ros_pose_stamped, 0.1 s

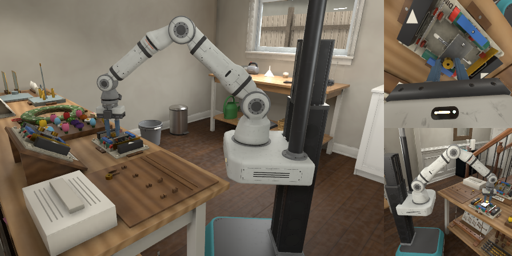R 664 -9 59, 0 0 -100, -100 1 0, 30. Base. Camera 257 1040 459, 5 -94 -33, -100 -6 0
pose: {position: {x: 0.6635, y: -0.0090, z: 0.0585}, orientation: {x: -0.702, y: 0.712, z: 0.002, w: 0.000}}
gripper: {position: 0.0303}
base: {forward: 0.0000, left: 0.0000, turn_left: 0.000}

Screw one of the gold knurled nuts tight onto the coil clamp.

pose: {position: {x: 0.6638, y: -0.0088, z: 0.0584}, orientation: {x: -0.869, y: 0.495, z: 0.002, w: 0.000}}
base: {forward: 0.0002, left: 0.0000, turn_left: 0.000}
